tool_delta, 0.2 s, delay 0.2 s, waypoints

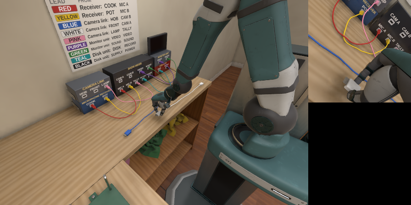R 24 503 562, 3 100 2, -73 1 69, 7, tips 15 30 124, 15 61 126, 6 44 64. Base. Camera 540, 0 62 79, 100 0 0

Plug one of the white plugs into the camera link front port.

R538519477523530540493t501509498i501492498m500501499 B500500500
